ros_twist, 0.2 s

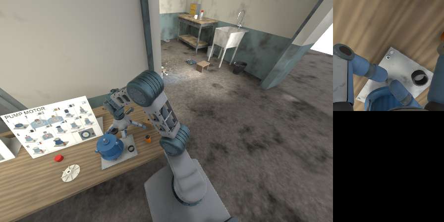R 497 221 75, 0 0 -100, -98 20 0, 12, tips 0 -15 125, 122 0 140, 0 15 125, -121 0 140. Base. Camera 13 132 734, 62 -27 -74, -39 -92 0

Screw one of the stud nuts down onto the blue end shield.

twist: {linear: {x: 0.000, y: 0.000, z: 0.000}, angular: {x: 0.00, y: 0.00, z: 0.00}}
gripper: {position: 0.012}
thumb: {thumb_x: 0.000, thumb_y: 0.008, thumb_z: -0.002}
index: {index_x: 0.011, index_y: 0.000, index_z: -0.009}
middle: {middle_x: 0.000, middle_y: -0.017, middle_z: 0.001}
ring: {ring_x: -0.006, ring_y: 0.000, ring_z: -0.008}
cmd_vel: {linear: {x: 0.000, y: 0.000}, angular: {z: 0.00}}
